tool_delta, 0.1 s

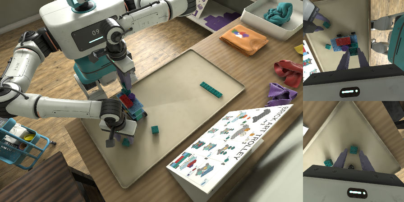R -148 709 259, -1 100 0, -97 -1 23, 48. L -137 572 461, 0 100 0, -63 0 78, 30. Base. Camera 761, -4 84 54, 100 5 0

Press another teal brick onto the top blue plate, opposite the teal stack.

R500500500 L507506508500500500470 B500500500
